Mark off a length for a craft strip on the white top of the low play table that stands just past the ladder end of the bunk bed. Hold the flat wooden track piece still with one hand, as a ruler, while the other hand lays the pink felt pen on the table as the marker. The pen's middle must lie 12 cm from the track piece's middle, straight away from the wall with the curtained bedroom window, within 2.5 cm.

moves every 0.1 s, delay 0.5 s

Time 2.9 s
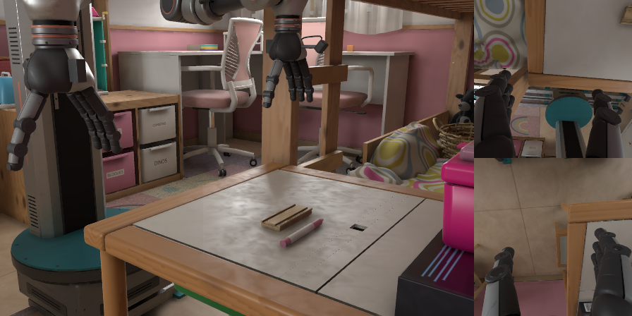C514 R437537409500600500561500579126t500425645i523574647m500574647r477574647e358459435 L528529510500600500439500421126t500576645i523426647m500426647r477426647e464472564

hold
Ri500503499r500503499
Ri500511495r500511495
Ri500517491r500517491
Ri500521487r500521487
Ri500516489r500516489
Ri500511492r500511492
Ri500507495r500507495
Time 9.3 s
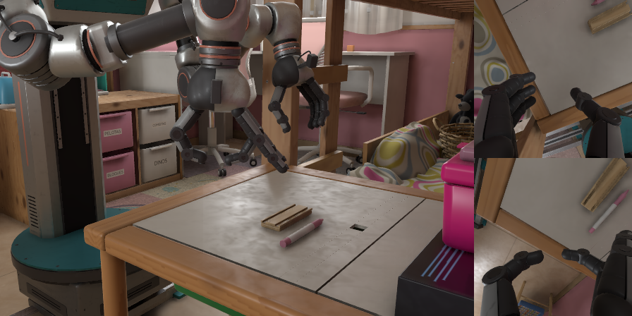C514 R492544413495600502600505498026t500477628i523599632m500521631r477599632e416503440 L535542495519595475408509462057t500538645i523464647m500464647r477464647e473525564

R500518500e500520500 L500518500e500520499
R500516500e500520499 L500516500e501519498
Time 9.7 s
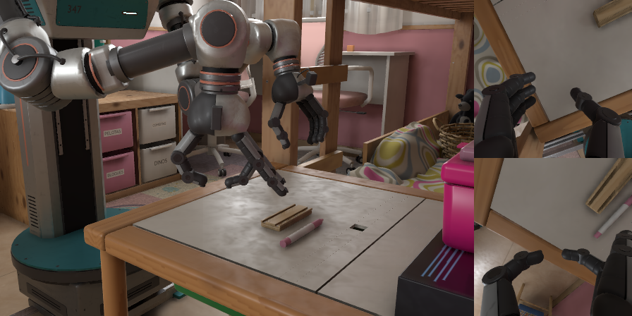C514 R492552413495600502600505498026t500477628i523599632m500521631r477599632e416512440 L535550495519595475408509462057t500538645i523464647m500464647r477464647e473534564

R500504500e500504500 L500504500e500504500
R500502500
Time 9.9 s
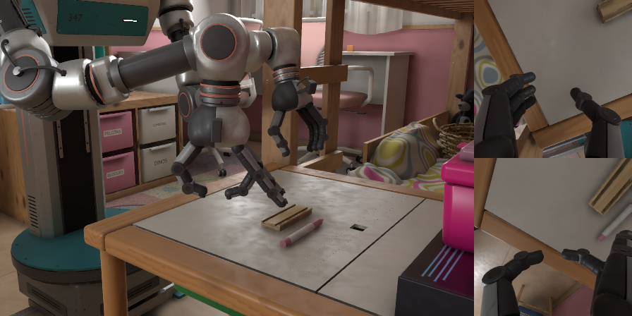C514 R492558413495600502600505498026t500477628i523599632m500521631r477599632e416516440 L535555495519595475408509462057t500538645i523464647m500464647r477464647e473538564

hold
hold
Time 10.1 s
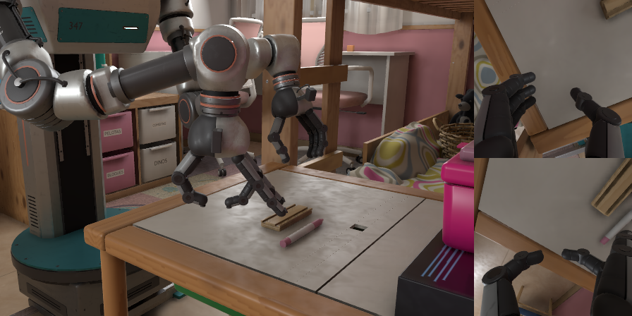C514 R492561413495600502600505498026t500477628i523599632m500521631r477599632e416521440 L535559495519595475408509462057t500538645i523464647m500464647r477464647e473543564

hold
R508500502499504501500
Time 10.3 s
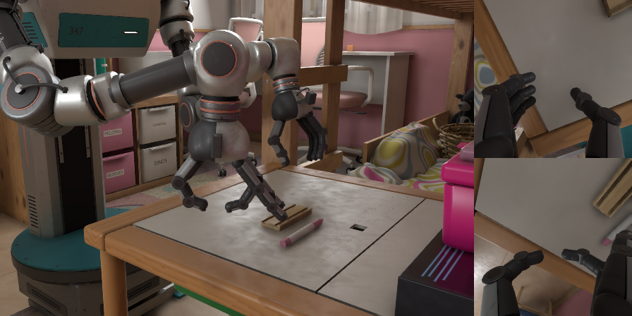C514 R492562413495600502600505498026t500477629i523599632m500521631r477599632e417523440 L535560495519595475408509462057t500538645i523464647m500464647r477464647e474545564

R518499504499508501500
R527499506499512501500
R531499506499515502500
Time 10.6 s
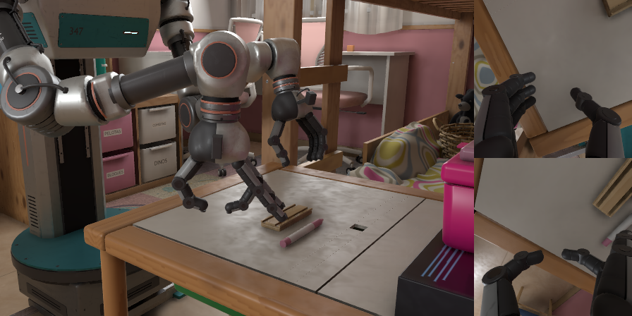C514 R492562413495600502600505498026t500477628i523599632m500521631r477599632e417523440 L535560495519595475408509462057t500538645i523464647m500464647r477464647e474545564

R533498507498516501500
R533498507498516499500
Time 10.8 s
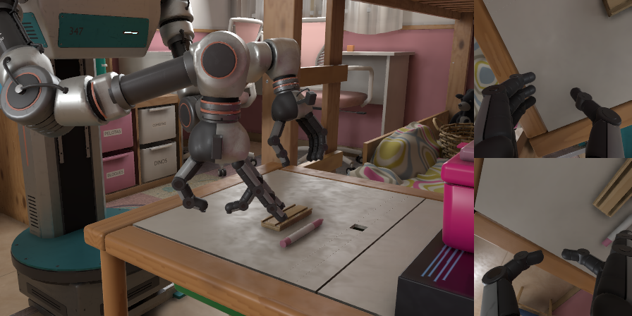C514 R492563413495600502600505497026t500477629i523599632m500521631r477599632e417523440 L535560495519595475408509462057t500538645i523464647m500464647r477464647e474545564

R531500507498516497500
R530501507497516495500
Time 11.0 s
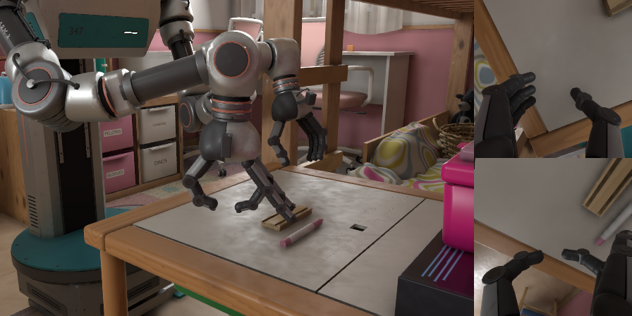C514 R497562414494600502599506490026t500477629i523599632m500521631r477599632e421521441 L535560495519595475408509462057t500538645i523464647m500464647r477464647e474545564

R530501507497516495500
R529501507498515494500
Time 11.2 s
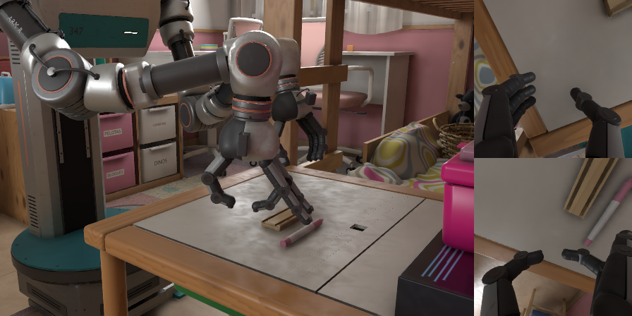C514 R503562415493600502598508481026t500477629i523599632m500521631r477599632e428516444 L535560495519595475408509462057t500538645i523464647m500464647r477464647e474545564

R524501506498512495500
R518501504498509496500
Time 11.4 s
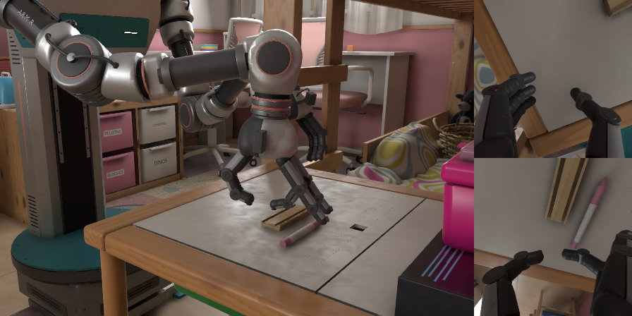C514 R512562417494600502594507466026t500477628i523599632m500521631r477599632e435511447 L535560495519595475408509462057t500538645i523464647m500464647r477464647e474545564

R511500502499505497500
R505500500500502498500
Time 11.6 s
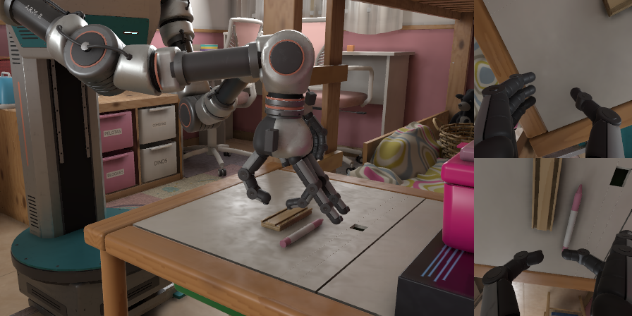C514 R518562419497600500589503454026t500477628i523599632m500521631r477599632e440506451 L535560495519595475408509462057t500538645i523464647m500464647r477464647e474545564

R502501500
hold
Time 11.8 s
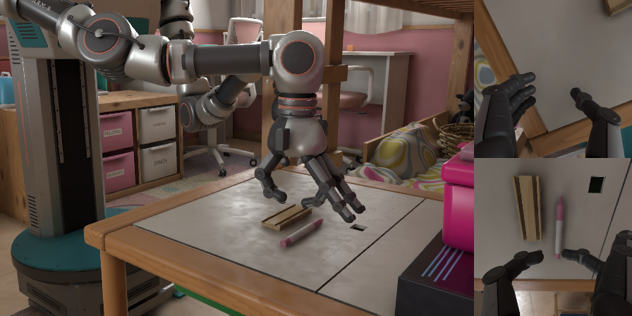C514 R524562420501600499583499444026t500477629i523599632m500521631r477599632e445501454 L535560495519595475408509462057t500538645i523464647m500464647r477464647e474545564

hold
hold
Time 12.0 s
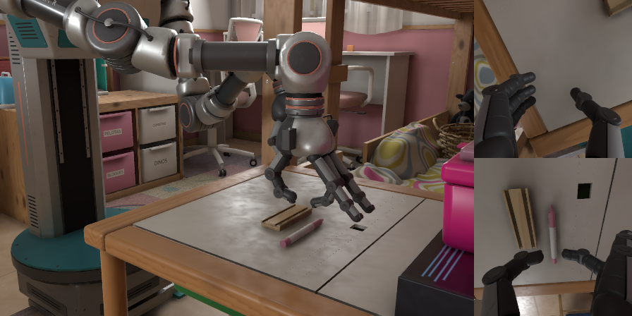C514 R527562421502600498580497440026t500477629i523599632m500521631r477599632e448497456 L535560495519595475408509462057t500538645i523464647m500464647r477464647e474545564

R495511494500501501500
R490521489
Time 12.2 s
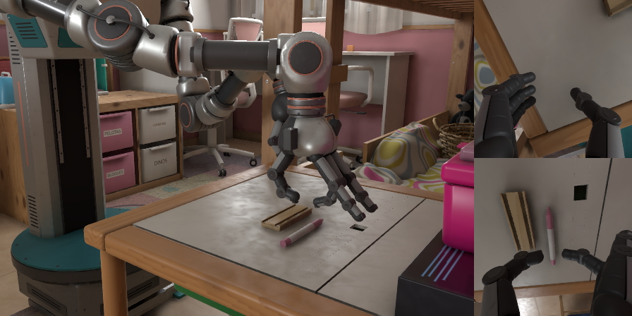C514 R528562421504600498579496439026t500477629i523599632m500521631r477599632e449496457 L535560495519595475408509462057t500538645i523464647m500464647r477464647e474545564

R492521492500500501500
R496515495
R499510496e499495493 L500500500
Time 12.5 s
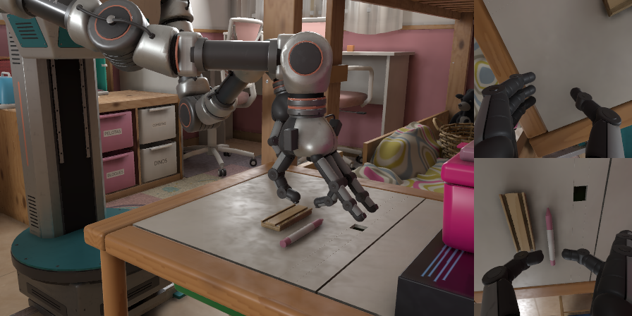C514 R529562421504600498579495439026t500477628i523599632m500521631r477599632e449496457 L535560495519595475408509462057t500538645i523464647m500464647r477464647e474545564

R500511500e495500487
R499513502501499500500e497497490
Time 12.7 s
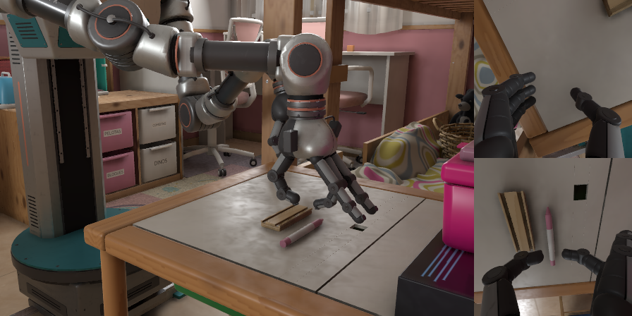C514 R528564420503600498579496438026t500477629i523599632m500521631r477599632e449495457 L535560495519595475408509462057t500538645i523464647m500464647r477464647e474545564

R496512499501500500500e500495492
R495511497501502500500t500500501e499497494
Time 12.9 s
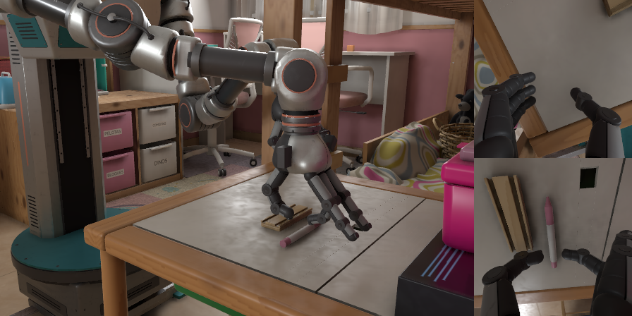C514 R526568418503600498578497438026t500477629i523599632m500521631r477599632e450494458 L535560495519595475408509462057t500538645i523464647m500464647r477464647e474545564

Rt500499503e499502497
R498510498500500500500
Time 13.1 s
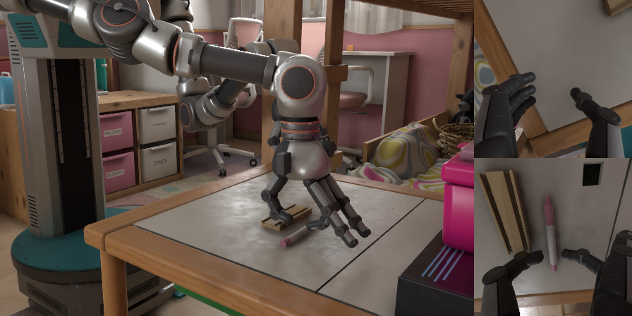C514 R526571417503600498579497438026t500477629i523599632m500521631r477599632e451492457 L535560495519595475408508462057t500538645i523464647m500464647r477464647e474545564

Rt500498504
Rt500497504
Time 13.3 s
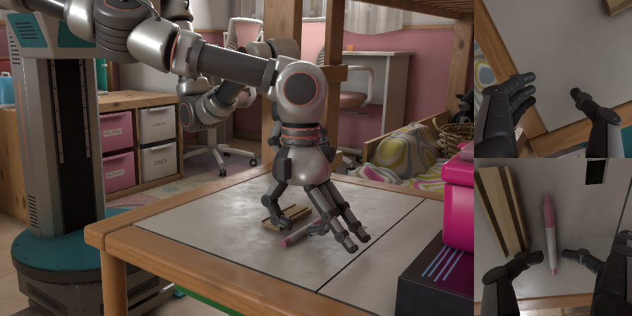C514 R526573417502600497579496439026t500477628i523599632m500521631r477599632e450491455 L535560495519595475408509462057t500538645i523464647m500464647r477464647e473545564

Rt500496504
Rt500496504
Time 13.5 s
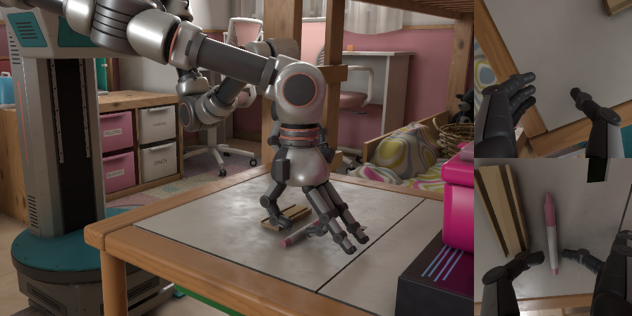C514 R525573417502600498579497438024t500479626i523599632m500521631r477599632e450490454 L535560495519595474408509462057t500538645i523464647m500464647r477464647e473545564

Rt500495504
R502506502t500497503
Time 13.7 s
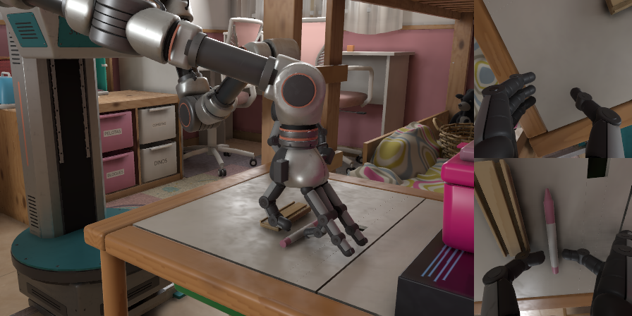C514 R524573416501600498578498438024t500479627i523599632m500521631r477599632e450489453 L535560495519595475408509462057t500538645i523464647m500464647r477464647e473545564

Rt500500501m500499500
R502501501t500505500m500495500
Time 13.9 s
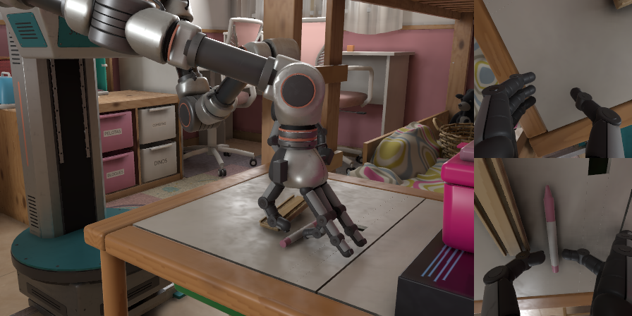C514 R524574416501600498578498438023t500480627i523599632m500521631r477599632e450490453 L535560495519595475408509462057t500538645i523464647m500464647r477464647e473545564

R502498500e504498506
R502497500t500505500m500495500e504498507
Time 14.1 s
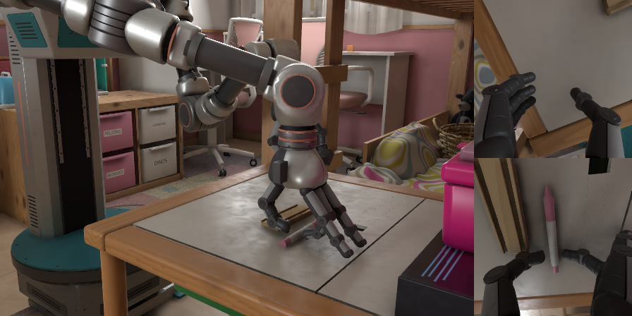C514 R524574416501600498578498438024t500479628i523599632m500521631r477599632e450490453 L535560495519595475408509462057t500538645i523464647m500464647r477464647e473545564

Rt500504500m500495500
R501498500m500495500e495499488
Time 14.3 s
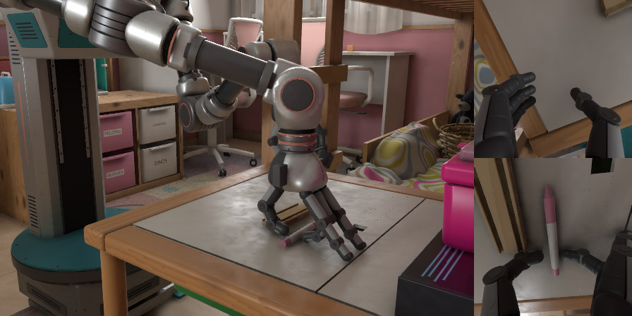C514 R524575416501600498578498438026t500477629i523599632m500521631r477599632e450490453 L535560495519595475408509462057t500538645i523464647m500464647r477464647e474545564

R501496500t500503499m500495500e488496471
R500490498t500504499m500495500
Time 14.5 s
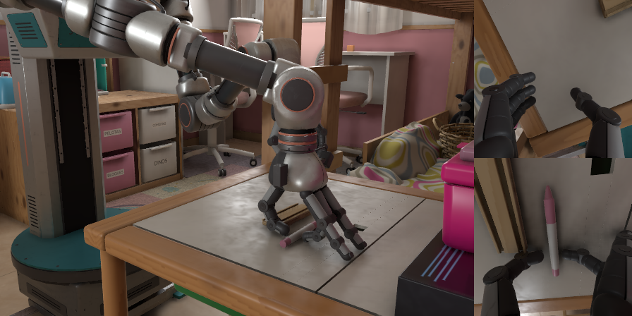C514 R524575416502600498578498438024t500478629i523599632m500519631r477599632e450490454 L535560495519595475408509462057t500538645i523464647m500464647r477464647e474545564

R501484497t500504499m500495500
R505479496t500504500m500495500
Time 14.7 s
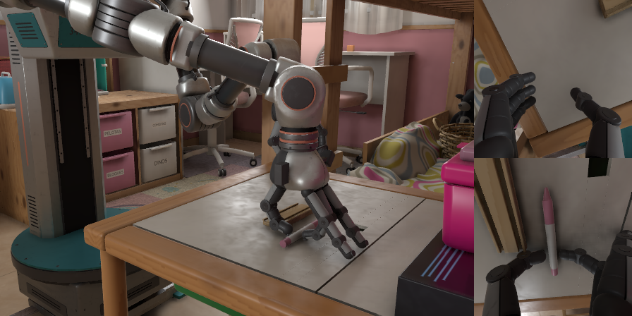C514 R525574416502600498578497438018t500480629i523599632m500517631r477599632e451490455 L535560495519595475408509462057t500538645i523464647m500464647r477464647e474545564

R507478494t500504500m500495500
R505483495t500504500
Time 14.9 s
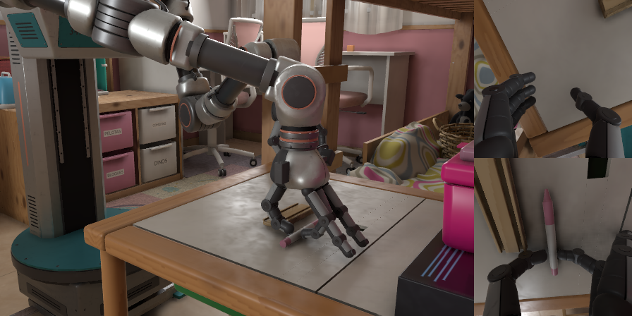C514 R525574417502600498578497438013t500483630i523599632m500513631r477599632e450490453 L535560495519595475408508462057t500538645i523464647m500464647r477464647e474545564

Rt500505500e507496509
Rt500505500
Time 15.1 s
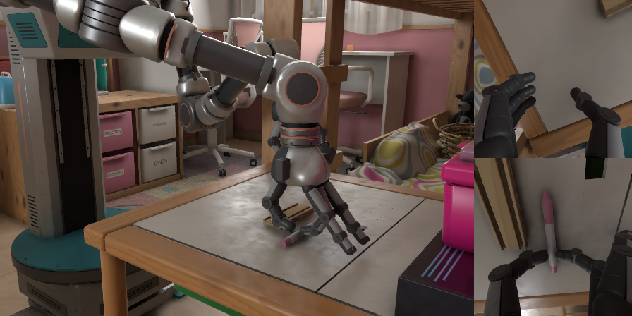C514 R525573416502600498578497438010t500484629i523599632m500511631r477599632e447488446 L535560495519595475408509462057t500538645i523464647m500464647r477464647e474545564

Rt500503499
Rt500502498i500502498m500496497r500502498
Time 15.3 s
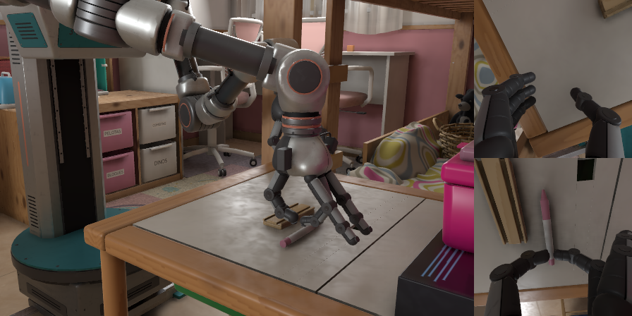C514 R525569415502600498578497438004t500486629i523599632m500508631r477599632e447486445 L535560495519595475408509462057t500538645i523464647m500464647r477464647e474545564

R500500500i500499500m500495497r500500499
Rt500501498i500501499m500496497r500501499
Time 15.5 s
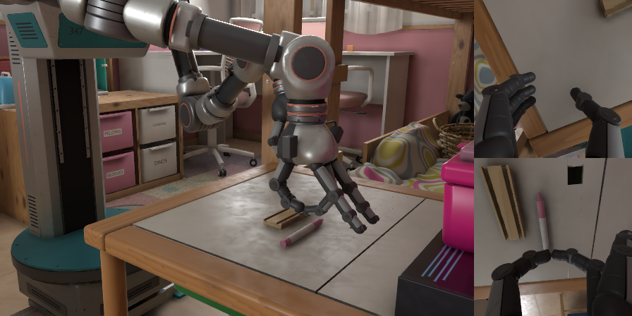C514 R527564414502600498578497438000t500488629i523599632m500505631r477599632e450484449 L535560495519595475408509462057t500538645i523464647m500464647r477464647e474545564

R499500500t500497499i500504497m500502499r500504497e493500487
R497501501t500490501i500507494m500511500r500507494e488499477
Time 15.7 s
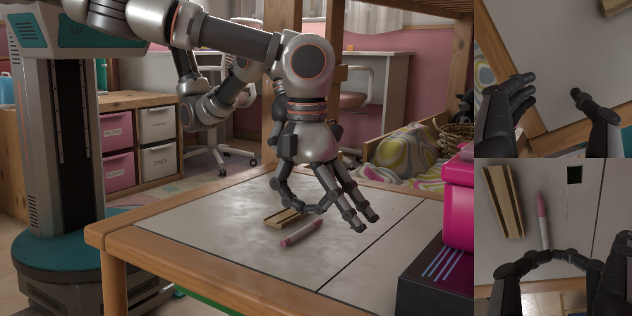C514 R527563414502600498578497438000t500491630i523599632m500505631r477599632e450483450 L535560495519595475408509462057t500538645i523464647m500464647r477464647e474545564

R496503502t500487501i500504497m500516500r500504496e488499478
R496504503i500503497r500502498e490500483
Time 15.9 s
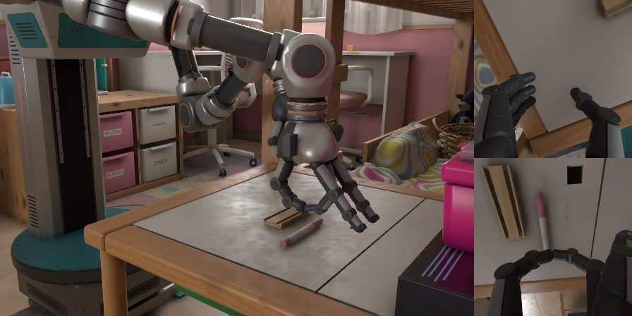C514 R527563414502600498578497438000t500491629i523599633m500505631r477599633e450483450 L535560495519595475408509462057t500538645i523464647m500464647r477464647e474545564

R496506503i500501499r500501499e493502489
R496508502t500497499i500502498
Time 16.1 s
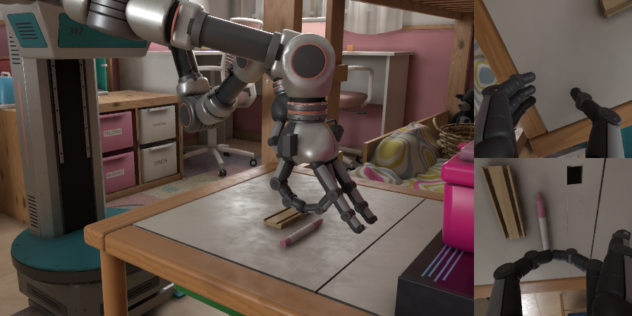C514 R527563414502600498578497438000t500491629i523596635m500505630r477597634e450483450 L535560495519595475408509462057t500538645i523464647m500464647r477464647e474545564

R497510501i500503497
R499511500
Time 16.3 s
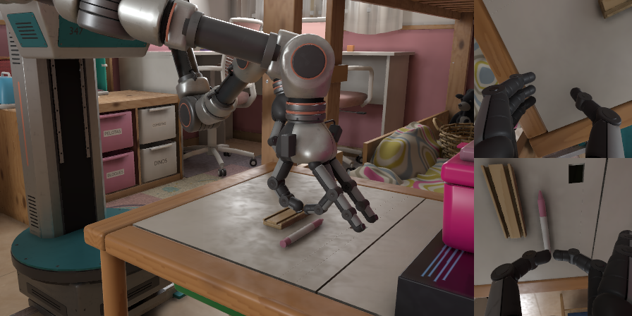C514 R526564414502600498578497438007t500486629i523601631m500510630r477601630e448483445 L535560495519595475408509462057t500538645i523464647m500464647r477464647e473545564

R500512501
R500512500
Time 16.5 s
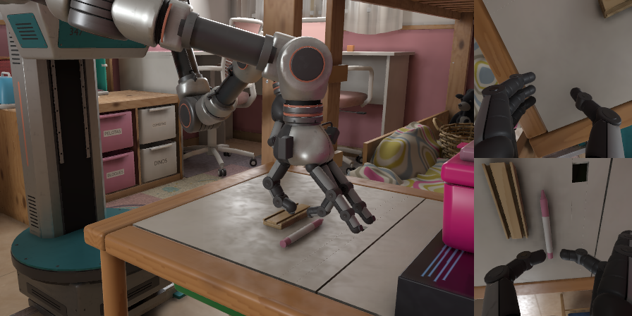C514 R525565415502600498578497438022t500479630i523601631m500519630r477602630e445483441 L535560495519595475408508462057t500538645i523464647m500464647r477464647e474546564

R500510500
R500508500
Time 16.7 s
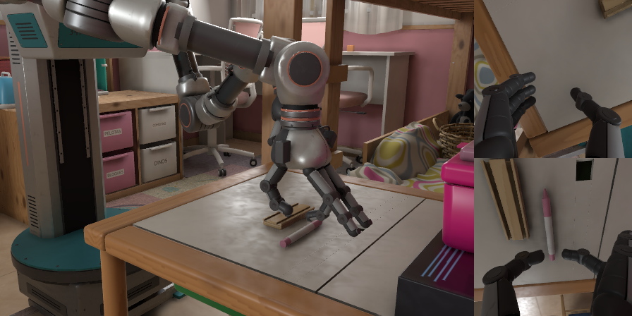C514 R525566415502600498578497438025t500478629i523600631m500521630r477603629e444484440 L535560495519595475408509462057t500538645i523464647m500464647r477464647e474545564

R500506500
R500504500e506503513
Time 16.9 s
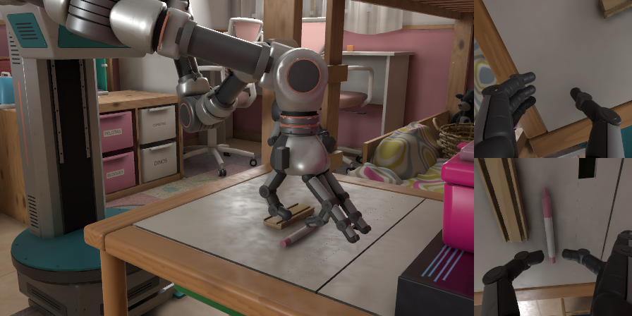C514 R524569415502600498578497438026t500478628i523601631m500521630r477603629e445485441 L535560495519595475408509462057t500538645i523464647m500464647r477464647e474545564

Re504501509
R500501500500500500500
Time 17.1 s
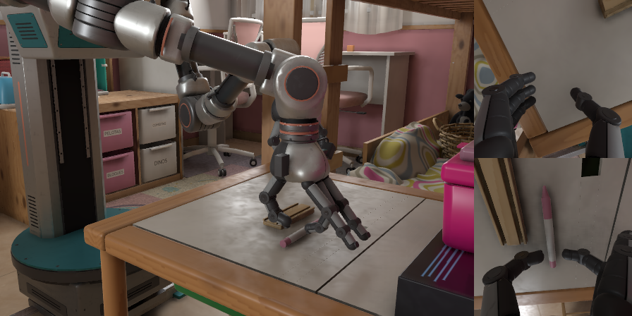C514 R524572415502600498578497438026t500477629i523601631m500521630r477603629e446487444 L535560495519595475408509462057t500538645i523464647m500464647r477464647e474545564

hold
R500500500
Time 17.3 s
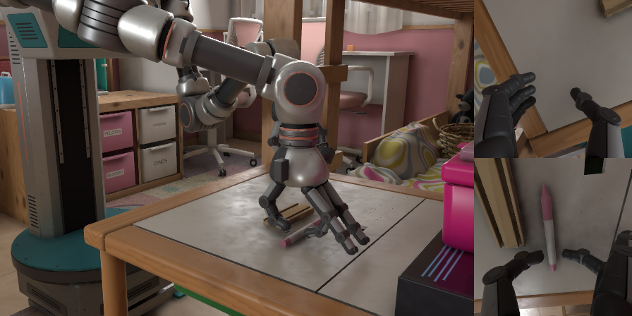C514 R524573415502600498578497438026t500477629i523601631m500521630r477603629e447489447 L535560495519595475408509462057t500538645i523464647m500464647r477464647e474545564

R500501500
R499504501e502502507
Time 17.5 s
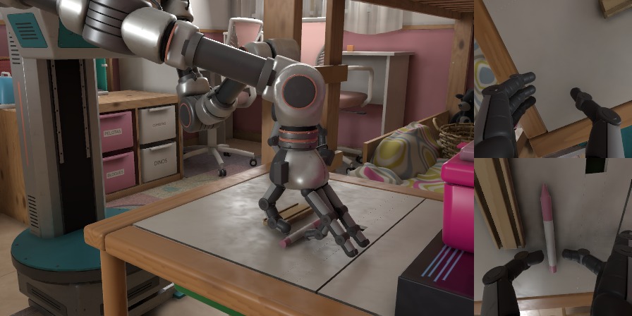C514 R524574415502600498578497438026t500477629i523601631m500521630r477603629e448489450 L535560495519595475408509462057t500538645i523464647m500464647r477464647e474545564

R498505501e504503510
R499503501e502502507
